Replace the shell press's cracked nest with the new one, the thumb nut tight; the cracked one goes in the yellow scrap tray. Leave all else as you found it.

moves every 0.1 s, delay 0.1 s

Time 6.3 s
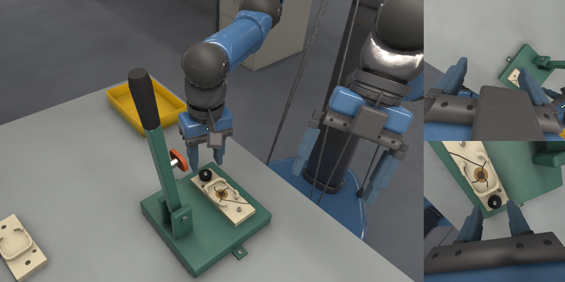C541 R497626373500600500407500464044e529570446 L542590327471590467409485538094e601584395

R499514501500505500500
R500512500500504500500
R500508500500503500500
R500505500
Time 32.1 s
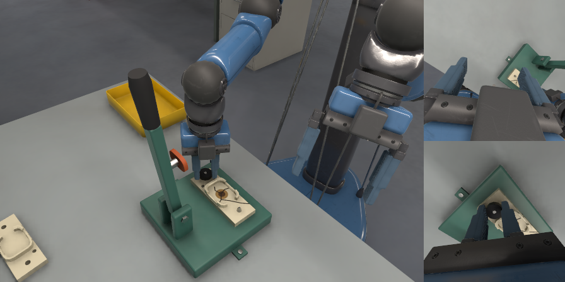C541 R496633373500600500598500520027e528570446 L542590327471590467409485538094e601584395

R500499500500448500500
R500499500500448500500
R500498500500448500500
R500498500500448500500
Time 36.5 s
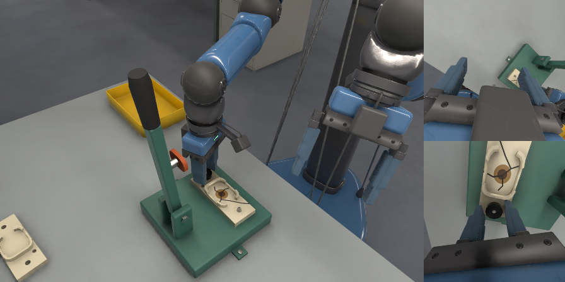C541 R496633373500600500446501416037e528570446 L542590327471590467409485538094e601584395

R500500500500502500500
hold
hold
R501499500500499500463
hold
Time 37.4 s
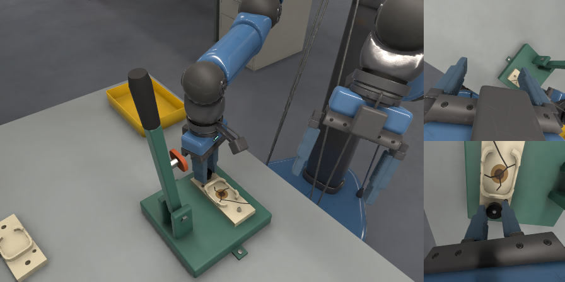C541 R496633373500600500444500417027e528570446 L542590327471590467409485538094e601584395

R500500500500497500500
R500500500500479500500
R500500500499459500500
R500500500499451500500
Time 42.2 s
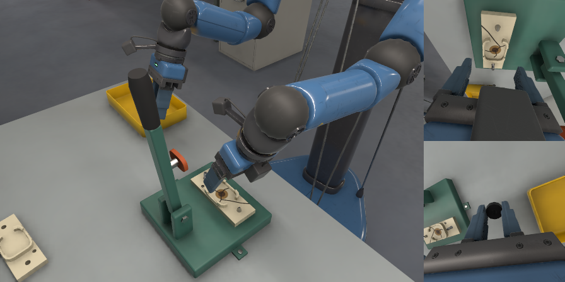C541 R466616406473592471457516589027e532589480 L507622361472591531418494443079e585576392

R496499505 L496504504504497499497
R498499503499501501500 L498501502
hold
L500500500500500500500
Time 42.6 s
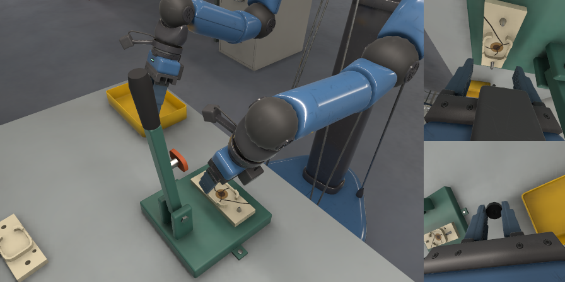C541 R463616409470590468460518590027e533590482 L504625363472589536421500438073e584574391

L500500500
hold
L500500500
L501507500
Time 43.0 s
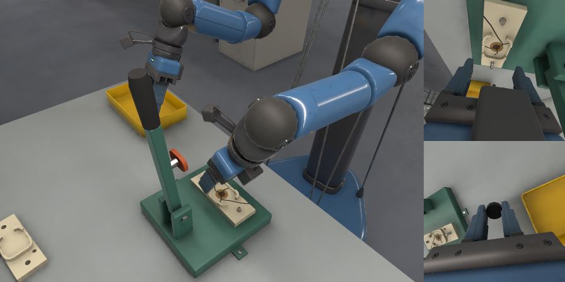C541 R463616409470590468460519590027e533590482 L504625363472589536421500438073e584574391

L501514500
L501519501
L500521501
L500518500
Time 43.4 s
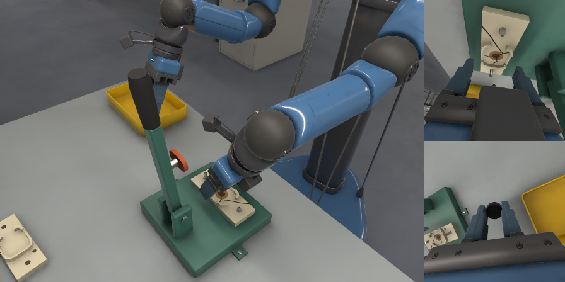C541 R463616409470590468460519590027e533590482 L504632363472589536421500438073e584574391

L500512500500499500500
L501508500
L501505500
L500502500
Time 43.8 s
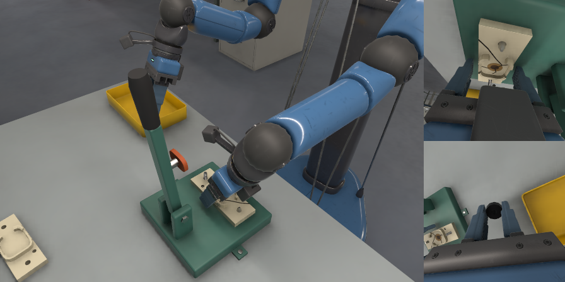C541 R463616409470590468460519590027e533590482 L504637363471589536422500438073e583574391

hold
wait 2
L501500501500500500460
L501500501500500500460
L500499500500500500460
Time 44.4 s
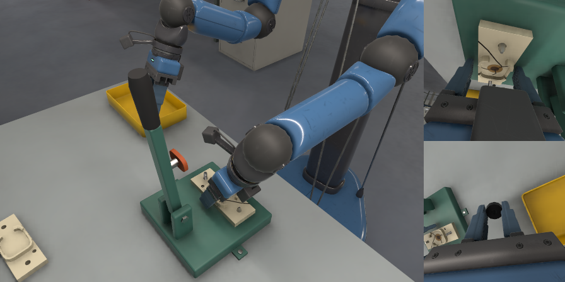C541 R463616409470590468460519590027e533590482 L504637363472589536422500438073e583574391

hold
L500500500500500500460
L500500500500500500460
L500500500500500500490
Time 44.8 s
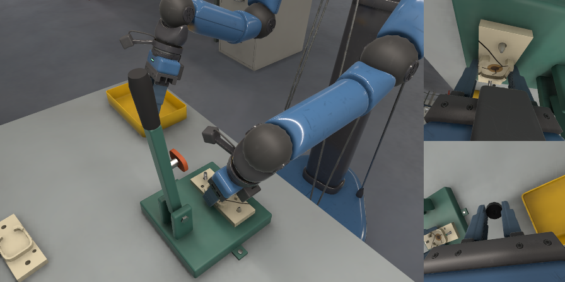C541 R463616409470590468460519590027e533590482 L504637363472589536422500438055e583574391

L500500500500500501490
L500494500500500500490
L501483500
L502471501500499500500
L506462502500497500500
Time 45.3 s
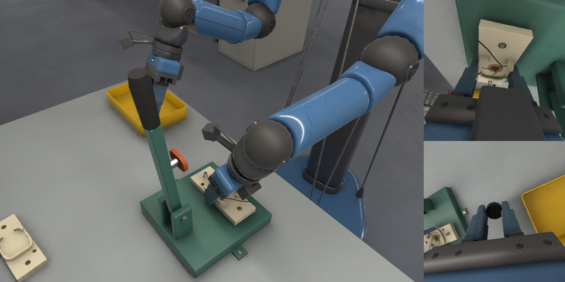C541 R463616409470590468460519590027e533590482 L504634363472589536422500438055e584574391

L517466505499490498500
L533482509498481497500
L544494511498474497500
R501499500 L550498512498470497500
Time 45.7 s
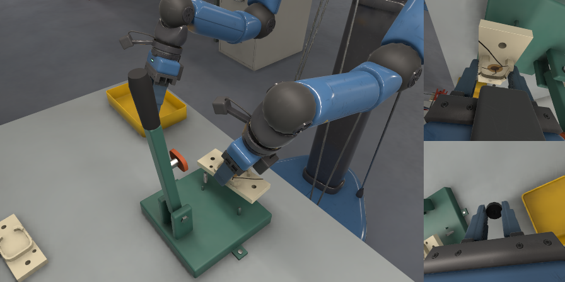C541 R463616409470590468460519590027e533590482 L512621365468590529433500426055e592582397

L551500513499469498500
L551501513500469500500
L551501513500469501500
L550500512500470502500
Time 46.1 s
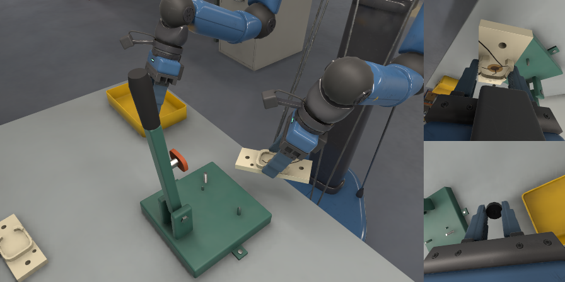C541 R463616409470590468460519590027e533590482 L533621370461591511472500404055e614593414

L545500511500473503500
L534500508500479503500
L523500506500486503500
L514500503500492502500
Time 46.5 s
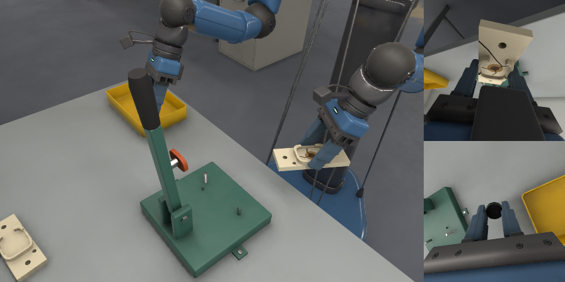C541 R463616409470590468460519590027e533590482 L552621375456590494512499401055e633595430

L507500502500496501500
L502500501500498500500
hold
hold
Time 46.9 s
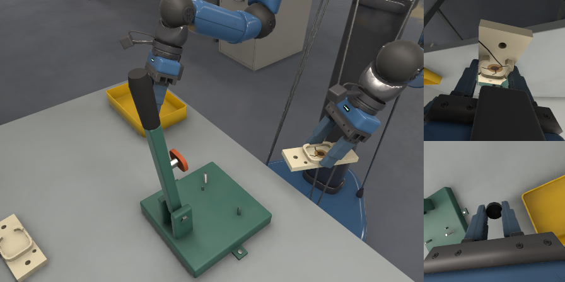C541 R463616409470590468460519590027e533590482 L556621376455589490521500402055e637594435

L501499500
B500500499
B502501494
B504502485
B507503475
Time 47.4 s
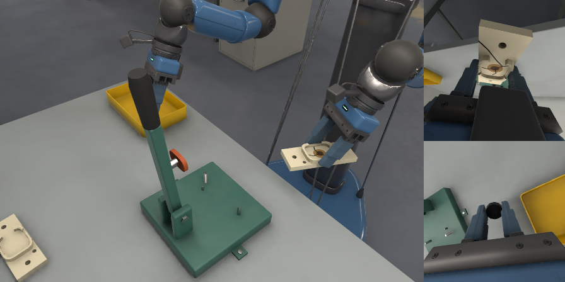C541 R462616410469590468461519590027e533590482 L555621376455589491519500402055e637594434

B510503467
B513504460
B515505452
B516506445
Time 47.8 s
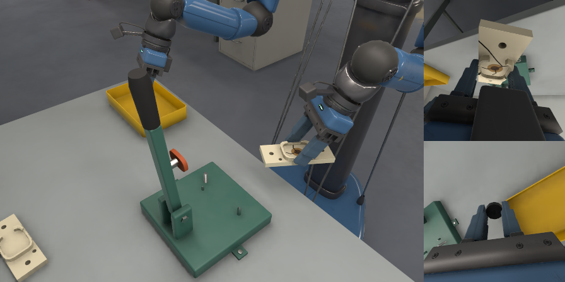C541 R453616422466590472471519594027e532590485 L542621378454589496509500400055e630594427

B518506438
B519507433
B521507428
B522508425
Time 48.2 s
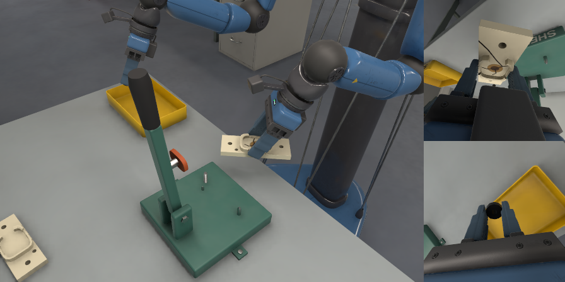C541 R441616444461590479490519598027e530590492 L519621384454589505489500401055e616594416

B524508422
B524508420
B524507419
B524507419
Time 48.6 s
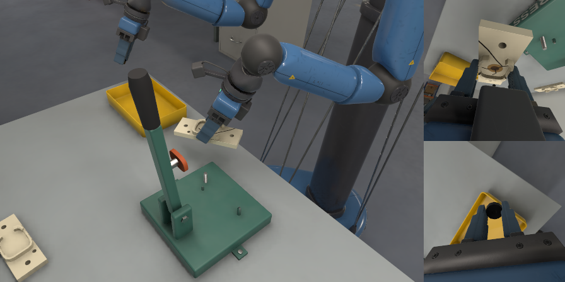C541 R432616475457590489514519597027e530590500 L494621398457589516466500406055e596594406

B524508420
B523508422
B522507425
B521507429
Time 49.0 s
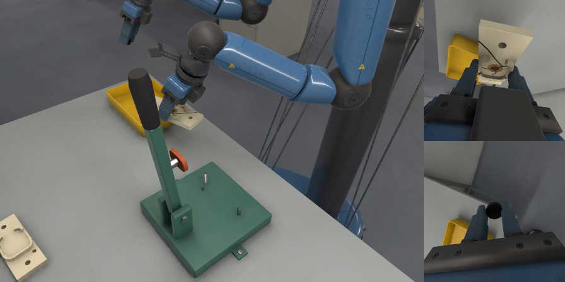C541 R431616508456590499537519591027e532590508 L472621418462589526444500417055e573594401

B519507434
B517506440
L501499500 B516505446
B514505454
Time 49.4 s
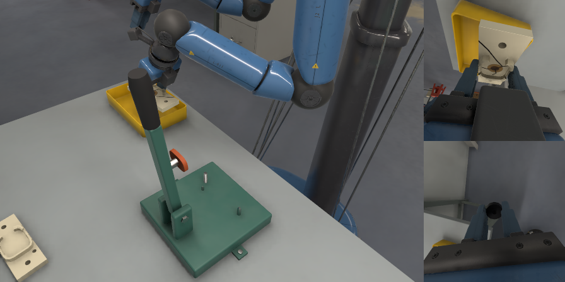C541 R435616534457590508554519582027e535590515 L458621438468589533429500430055e553594402

B511505461
B509504469
B506502478
B504501487
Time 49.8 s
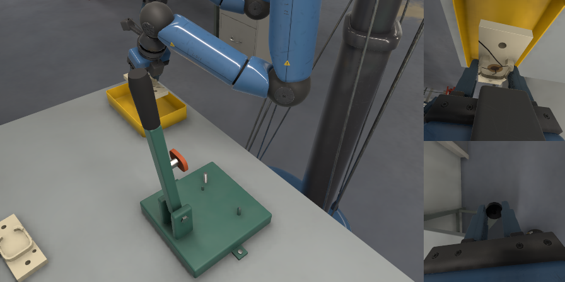C541 R440616548458590513563519576027e537590518 L452621450471589536422500438055e542594404

hold
hold
hold
hold
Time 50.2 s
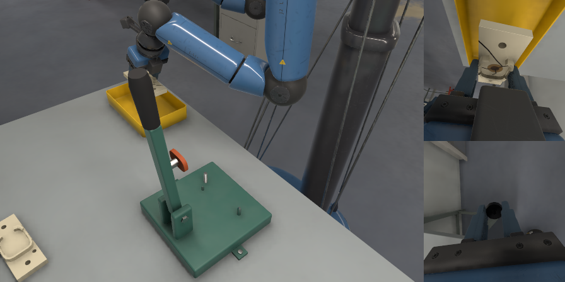C541 R441616550458590513564519575027e538590519 L452621452472589536421500439055e539594404

hold
hold
L500501500
L499508500500499500500
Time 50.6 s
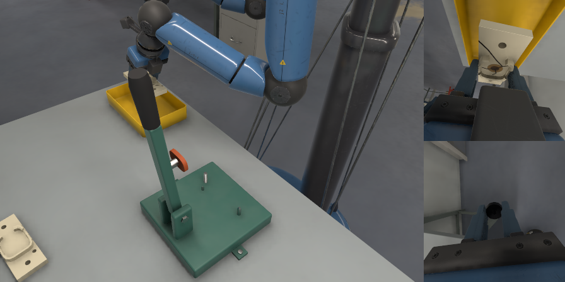C541 R441616550458590514564519575027e538590519 L452621452472589536421500439055e540594404

L498516500
L497525500500499500500
L497530500500498500500
L498531500
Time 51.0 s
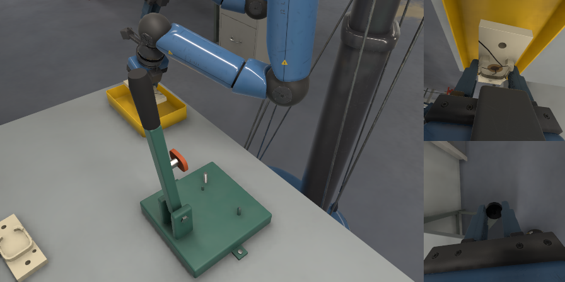C541 R441616550458590514564519575027e538590519 L451630452472589536422500438055e541594404

L499528500
L500522500
L501515500
L501509500
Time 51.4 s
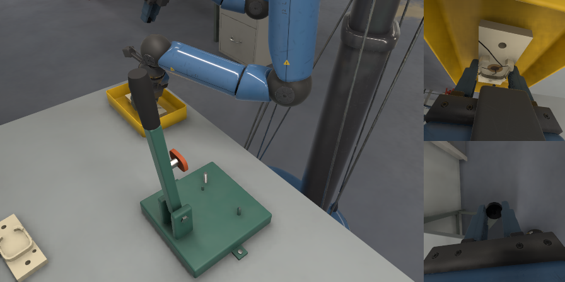C541 R441616550458590514564519575027e538590519 L450641452471589536422500437055e542594404

L500505499
hold
L500500500
hold
hold
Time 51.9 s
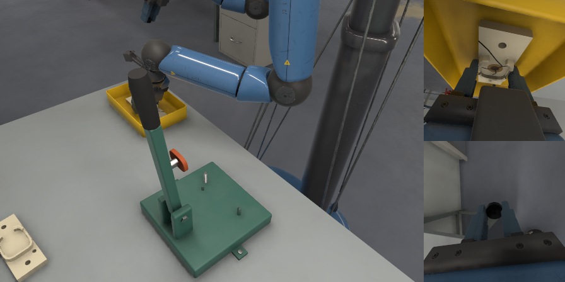C541 R441616550458590514564519575027e538590519 L450644452471589536422500437055e542594404

L501500500500500500517
hold
hold
L500500500
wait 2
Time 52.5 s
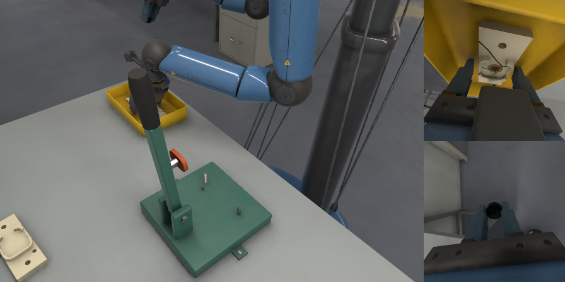C541 R441616550458590514564519575027e538590519 L450644452471589536422500437072e542594403

L500498500
L500489500
L500478500
L500468500
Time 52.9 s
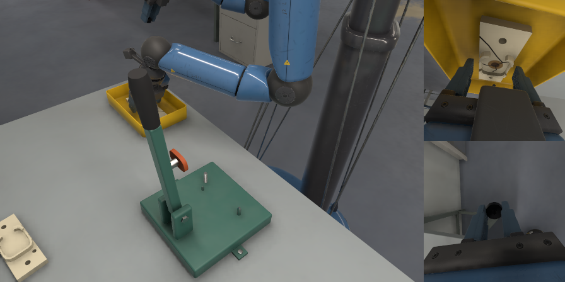C541 R441616550458590514564519575027e538590519 L450640452471589536422500437072e542594404

L499464497
L494470483500500499500
L487480467499499499500
L483491457499498499500
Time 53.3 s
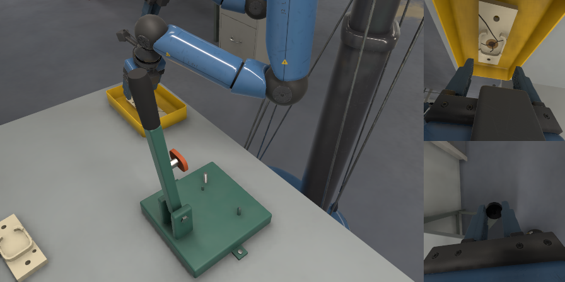C541 R441616550458590513564519575027e538590519 L448627447472589535422500437072e540594405

L482500453
L481503452499499499500
L480504451498498499500
L480504451
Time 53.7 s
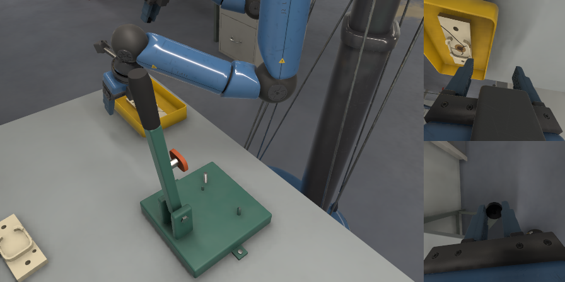C541 R441616550458590514564519575027e538590519 L440626426472590534424501435072e535595408

L481503451499498499500
L481503451499498499500
L481503451498498499500
L481504451498498499500
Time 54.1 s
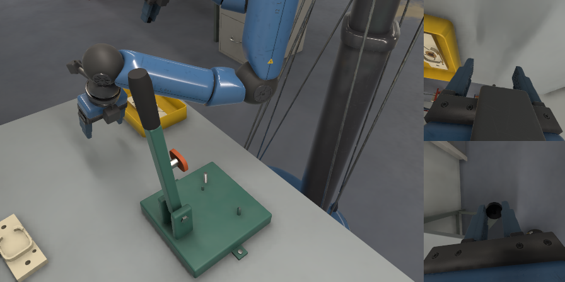C541 R441616550458590513564519575027e538590519 L432628405472590532425501433072e524595407

L480503451
L480503452499498499500
L481503452498498499500
L481503451
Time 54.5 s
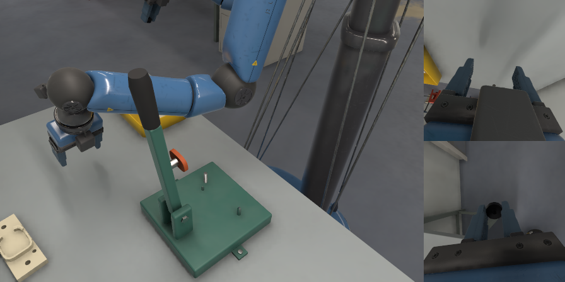C541 R441616550458590513564519575027e538590519 L423629384473591530427501431072e511593400

L481503451498498500500
L481503452
L481502452499498499500
L481502451499498499500
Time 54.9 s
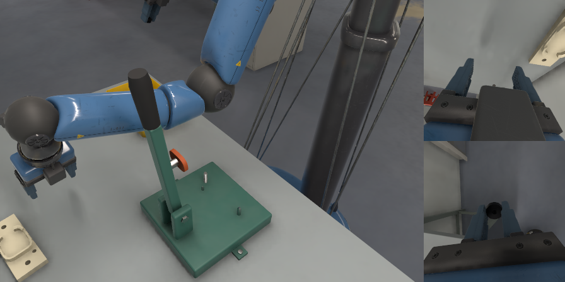C541 R441616550458590513564519575027e538590519 L415631362473592528429501430072e499588390

L482502454498498499500
L486502463
L490501473499499500500
L493500482
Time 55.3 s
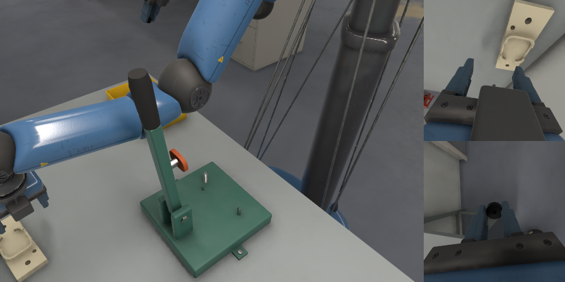C541 R441616550458590514564519575027e538590519 L408632344474593527430501428072e488579377

L495499488
L498500494
hold
hold
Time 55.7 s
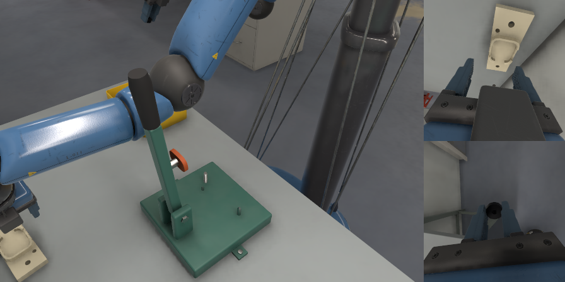C541 R441616550458590514564519575027e538590519 L406632340474593526431501428072e484575373

hold
L497506498499499500500
L494513495
L494520495
L496523495
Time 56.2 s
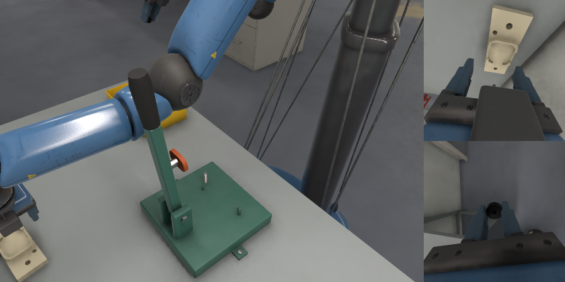C541 R441616550458590514564519575027e538590519 L404635339473593525431500427072e483574373

L498519497
L499512499
L500508500500500501500
L500505500
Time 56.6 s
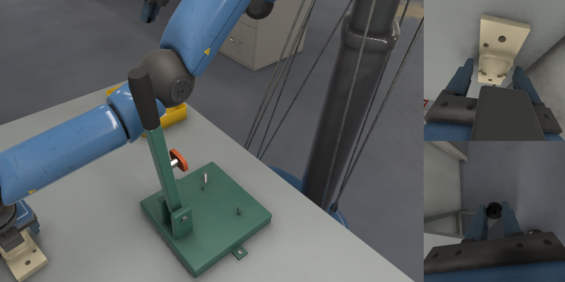C541 R441616550458590514564519575027e538590519 L403644337473593525431500427072e480571370

hold
hold
hold
hold
L500500500500500500460
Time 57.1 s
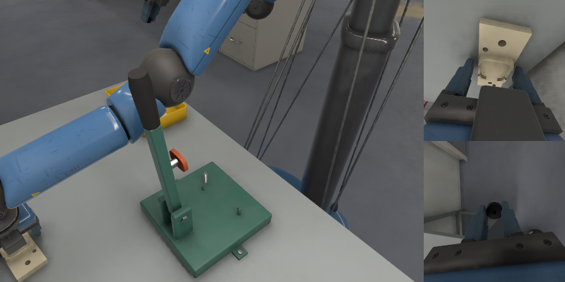C541 R441616550458590514564519575027e538590519 L403645337473593525431500427072e480571370

L500500500500500500460
L500499500500500500460
hold
L500500500500500500460
L500500500500500500490
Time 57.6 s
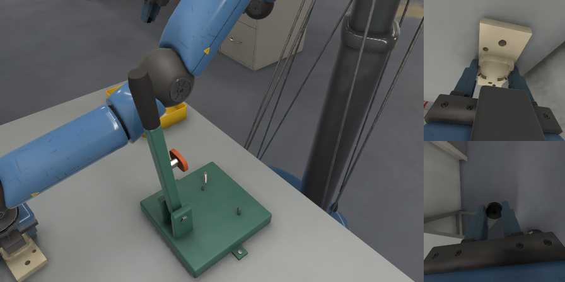C541 R441616550458590514564519575027e538590519 L403645337473593526431500427055e480571370

L501494500500500500490
L501483501500500500490
L500474507497505501500
L502471519494514503500
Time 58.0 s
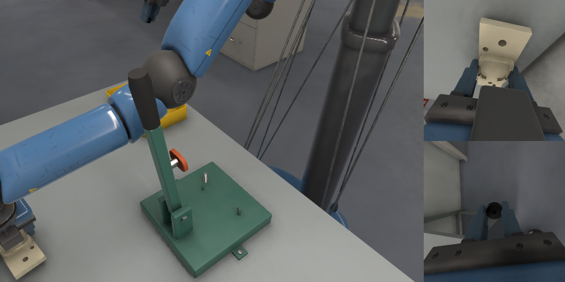C541 R441616550458590514564519575027e538590519 L403640338473593525431499428055e481572371

L504476530491522505500
L504485537488527506500
L503492539487530506500
L503495539488530505500
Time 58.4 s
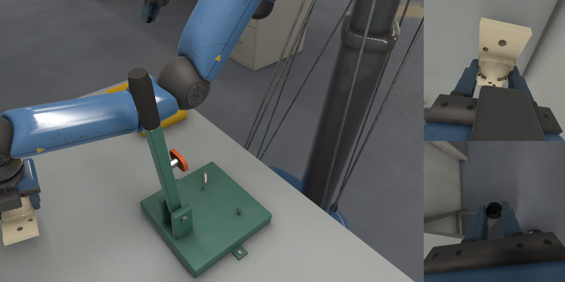C541 R441616550458590514564519575027e538590519 L405632351473594519411484458055e487580381

L503495539488530504500
L503494540487531504500
L504494540488531504500
L504494540488531503500
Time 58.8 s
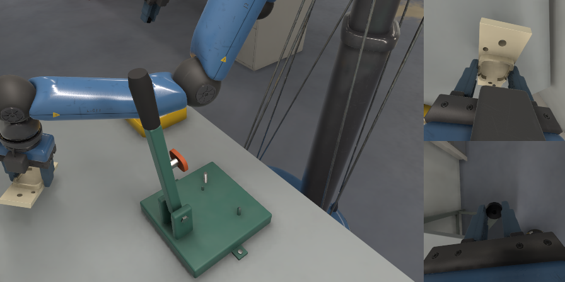C541 R441616550458590514564519575027e538590519 L406630369475596513404474506055e492585391

L504494539488530503500
L504494539488531502500
L504495540488531501500
L503495540488531501500
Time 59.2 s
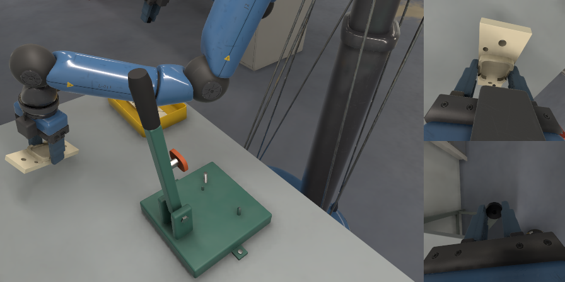C541 R441616550458590514564519575027e538590519 L408627386476597506419476554055e497589400

L503494539488531500500
L504494539488531500500
L504494540489531499500
L504494540489531499500
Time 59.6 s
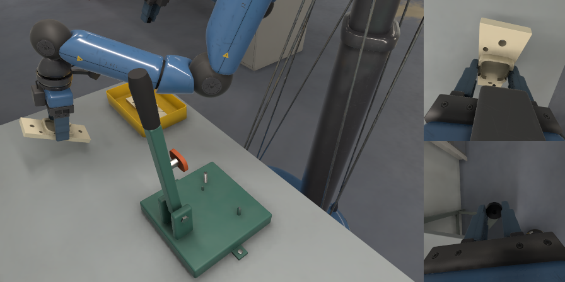C541 R441616550458590514564519575027e538590519 L409625403477597499454490588055e499590406

L503493539489531498500
L503494539489531497500
L503494540489531497500
L504494540489531497500
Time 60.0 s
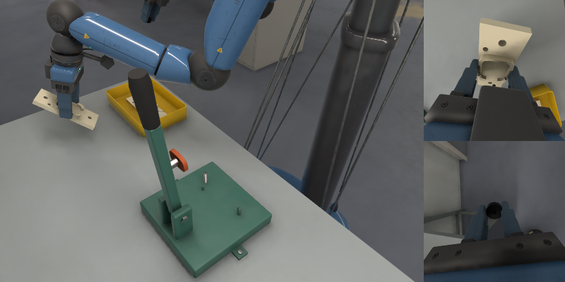C541 R441616550458590514564519575027e538590519 L410623421479597493500507600055e498590412

L504493539489531496500
L504493539489531496500
L504494540489531495500
L504494540489531494500
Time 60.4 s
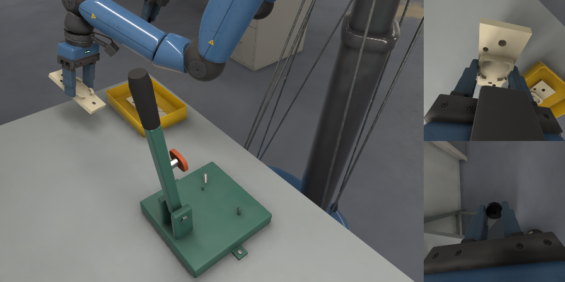C541 R441616550458590514564519575027e538590519 L412620438479597486546522586055e496588419

L503493539490531494500
L504493539490531493500
L504494539489531493500
L504494540490531493500
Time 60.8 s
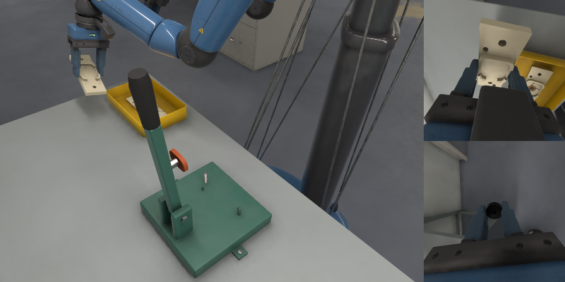C541 R441616550458590514564519575027e538590519 L413618456481596479582527551055e492584429

L504493540490530492500
L504493540490530491500
L503493539490530490500
L503493539491530490500
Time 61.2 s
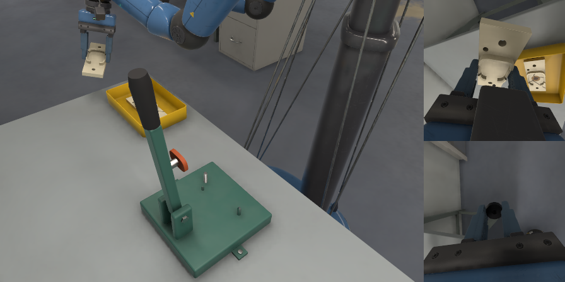C541 R441616550458590514564519575027e538590519 L415615473482595473598519504055e488578440

L503494535492527491500
L503495529493522493500
L503496522495517494500
L502496516496513495500
